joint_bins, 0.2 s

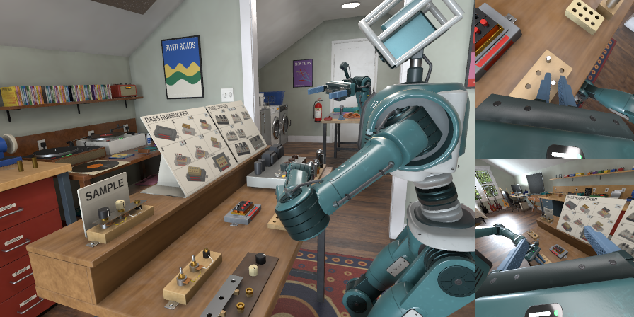R joints 14 50 45 144 -72 74 -3, 314 -231 414, 64 75 -13, 76 -63 13, 110. L joints 55 44 -82 125 -131 54 18, 374 21 39, 26 -56 -78, -90 -43 0, 16. Torso joints 386. Base. Camera 127 990 458, 40 -89 -23, -92 -40 -5

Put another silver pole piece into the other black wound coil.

128 128 128 128 128 128 128 255 128 128 128 128 128 128 128 4 128 128 128 128
